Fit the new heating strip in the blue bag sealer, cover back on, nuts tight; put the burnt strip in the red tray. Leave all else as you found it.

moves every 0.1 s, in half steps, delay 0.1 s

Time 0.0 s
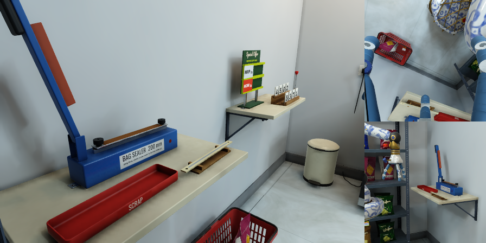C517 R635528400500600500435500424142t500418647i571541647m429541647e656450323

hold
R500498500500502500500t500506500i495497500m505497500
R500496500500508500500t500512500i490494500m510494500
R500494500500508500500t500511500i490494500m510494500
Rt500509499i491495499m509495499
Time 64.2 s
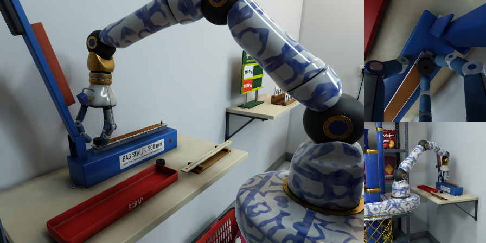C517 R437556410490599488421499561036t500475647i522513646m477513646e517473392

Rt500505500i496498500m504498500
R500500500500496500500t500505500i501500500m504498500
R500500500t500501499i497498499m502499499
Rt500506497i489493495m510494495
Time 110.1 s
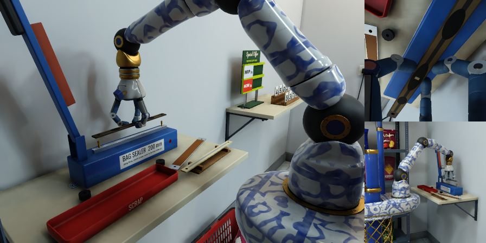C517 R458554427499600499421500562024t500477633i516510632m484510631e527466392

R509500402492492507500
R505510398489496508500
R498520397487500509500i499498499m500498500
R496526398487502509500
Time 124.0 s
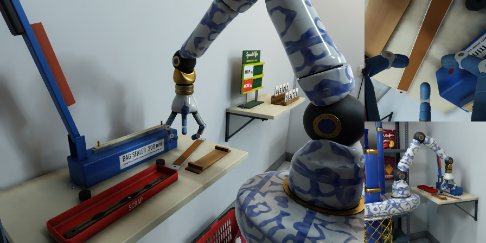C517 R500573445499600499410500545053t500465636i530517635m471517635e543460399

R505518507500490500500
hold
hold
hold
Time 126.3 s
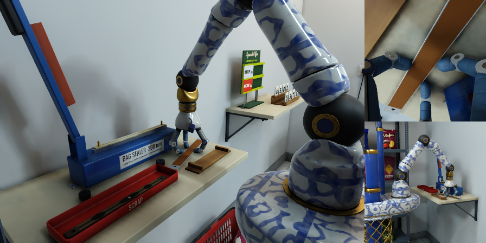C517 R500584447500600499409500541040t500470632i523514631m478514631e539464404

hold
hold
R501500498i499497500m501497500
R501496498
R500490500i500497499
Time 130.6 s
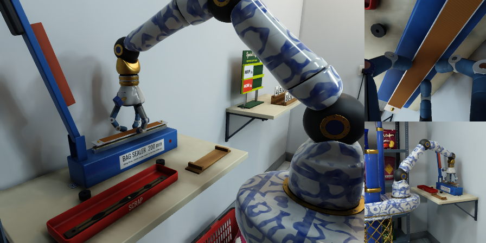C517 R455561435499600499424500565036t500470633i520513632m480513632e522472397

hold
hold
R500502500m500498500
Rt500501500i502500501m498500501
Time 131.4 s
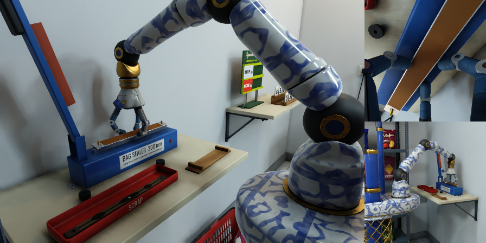C517 R455562435499600499424500565048t500467634i527516634m473516634e522472397

R500496500t500498501
R500484500t500499501
R500470500
R502464501
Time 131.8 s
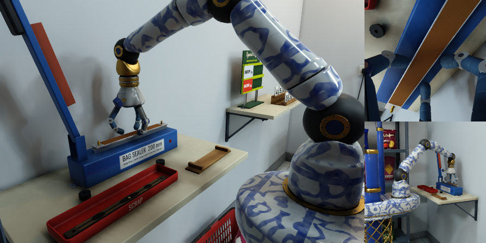C517 R455559435499600499424500565052t500466635i529517635m471517635e522471397

R502468501
R500482500
hold
hold
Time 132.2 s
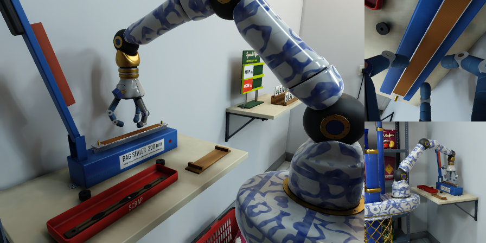C517 R455555435499600499424500565052t500466635i529517635m471517635e523470396

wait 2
Rt500494505i506503505m494503505
Rt500481511i518510512m481510512
Rt500466512i530517512m470517512
Rt500461507i534520507m466520507
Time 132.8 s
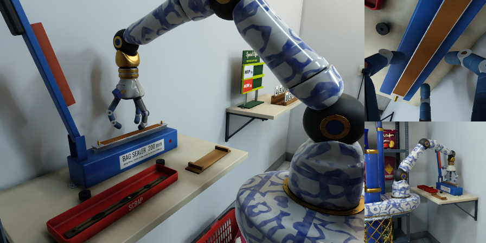C517 R455555435499600499424500565089t500448646i545526646m454526646e523470396

R500498500t500474502i525515501m475515501
Rt500484498i514508498
hold
hold
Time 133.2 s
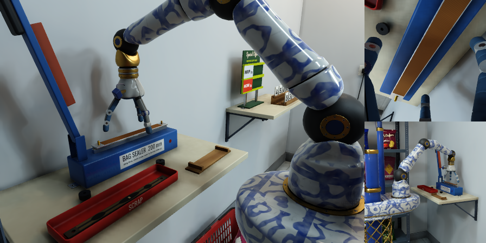C517 R455555435499600499424500565142t500419647i570541647m430541647e523470396

hold
R501492485500494500500t500509500i496497500m504498500
R501482470500490500500t500514500i491495500m508495500
R501478461500486500500i489494500m510494500
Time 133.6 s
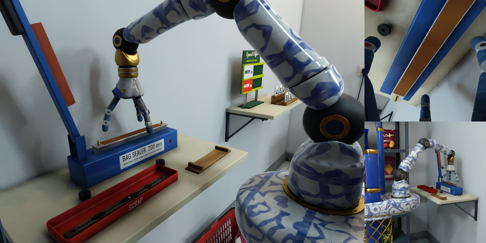C517 R455553432499600499422500562136t500426647i566538647m433539647e524469394

R500478458500484500500t500508500i490494500m509495500
R498480457500484500500t500506500i490494500m509495499
R497482454500482500500i490494500m509495499
R498488453500482500500t500505500i490494500m509494500
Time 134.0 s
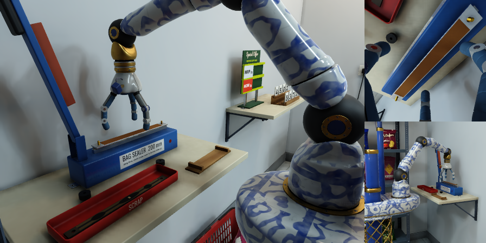C517 R455548422499600500414500551108t500436647i552530647m447531646e527465390

R498488453500482500500t500506500i490494500m510494500
R498492453500482500500t500507500i490494500m511494500
R496496454500482500500t500508500i490494500m510494500
R497500452498480499500t500508500i490494500m510494500
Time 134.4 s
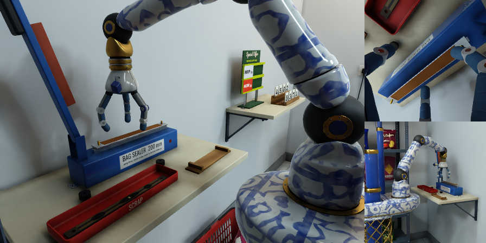C517 R455547413499600500408499540087t500443647i542524647m457525647e529463386

R495502451498480499500t500508500i490494500m510494500
R496504454500480500500t500508500i489494500m510494500
R494506453500480500500t500509500i489494500m510494500
R494506453500480500500t500512500i495498500m509495500
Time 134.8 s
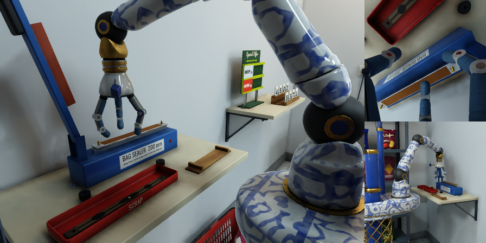C517 R453548402499600500403500525063t500453647i530517647m468518647e529462383

R493510454500480500500t500512500i495497500m505497500
R491510454500480500500t500512500m504498500
R491512454498480499500t500502499i496498499m503498499
R493514454498480499500t500506498i490494497m510494497
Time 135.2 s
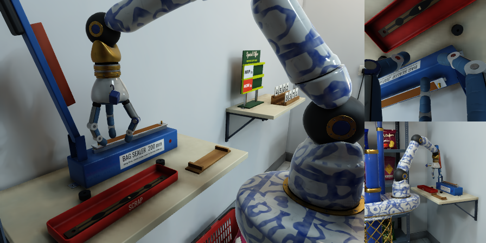C517 R451551391500600499400500508045t500466646i525514646m475514646e528462381

R493514454500480500500t500504500i499500500m501500500
R490514455500478500500t500506499i495497498m505497498
R488516456500478500500t500499501i505503501m496503501
R486520460500478500500t500501500i501501500m499501500
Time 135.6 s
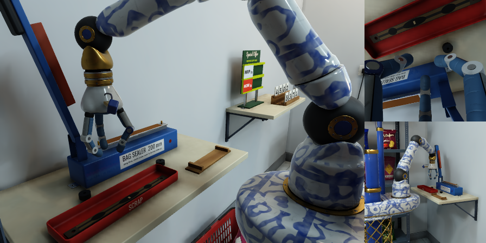C517 R449554382500600500400500494036t500471646i521512645m479512645e526464379

R483522461499476502500t500500501i504502502m496502502
R478524467499476502500
R475528474500478500500i502501501m498501501
R470532483500480500500
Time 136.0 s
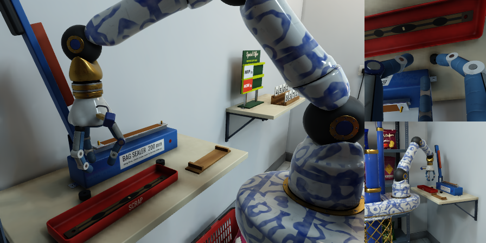C517 R445559375500600500403500477041t500471647i524514647m475514647e520467378

R469534496500482500500
R472534508499484502500
R475534515499488502500
R478530518500494500500
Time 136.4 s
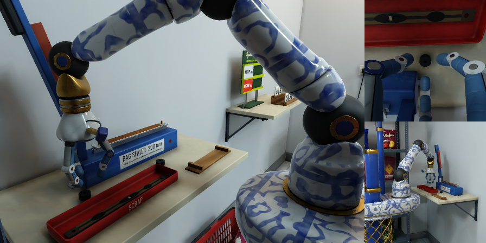C517 R439567376500600499406500465042t500471647i525514647m475514647e514473379

R482526520500498500500
R491516514
hold
hold
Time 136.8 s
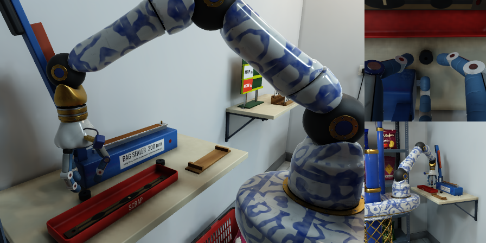C517 R436571378500600499407500464042t500471647i525514647m475514647e511477381

hold
R500510500
R500520500
R500526500
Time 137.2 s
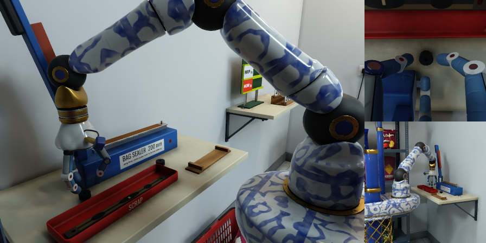C517 R436573378500600499407500464042t500471647i525514647m475514647e510477381

R500526500
R500526500
R500522500
R500512500
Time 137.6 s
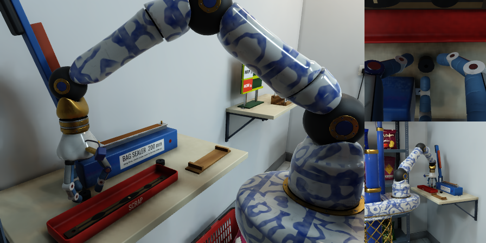C517 R436578378500600499407500464042t500471647i525514647m475514647e508479381

hold
R502500501
hold
Rt500503500i497498500m503498500
Rt500508500i492495500m508496500
Rt500512500i490494500m510494500
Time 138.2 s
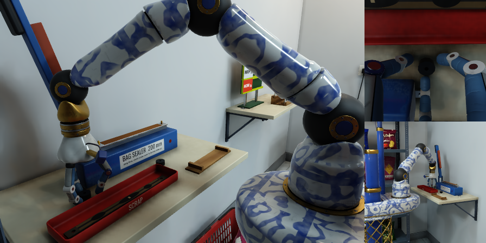C517 R436579378500600499407500464039t500472647i524514647m476514647e508479381

Rt500504499i494497498m506497498
Rt500501500i498499500m502499500
Rt500504499i494497498m505497498
Rt500511496i487492494m513492494
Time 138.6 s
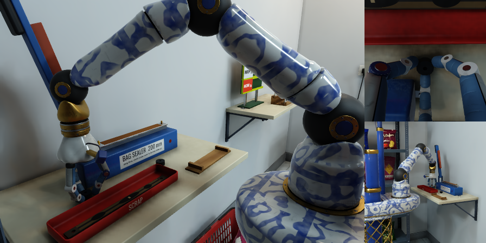C517 R436579378500600499407500464026t500479646i518510647m482510647e508479381

Rt500516493i480488489m520488489
R500498500t500516492i479488488m521488488
R500492500m520489488
R500484500i481489488
